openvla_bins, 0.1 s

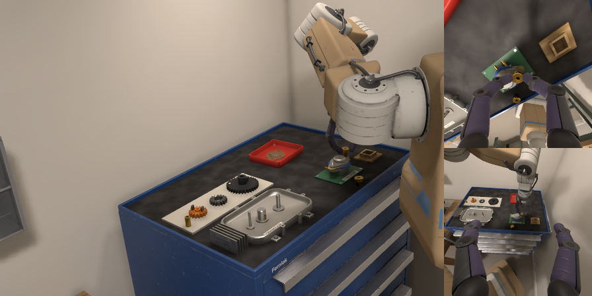R 466 -178 1096, -59 28 76, 67 -35 65, 126, tips 0 -74 146, 0 74 147. L 325 -1 1381, 10 92 39, 97 -17 16, 15, tips 0 16 146, 0 -16 146. Base. Camera 634, -10 -92 -39

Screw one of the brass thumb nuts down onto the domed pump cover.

128 128 128 128 128 128 255 128 128 128 128 128 128 128 128 128 132 165 144 0 128 128 128 128 128 128 128 128 128
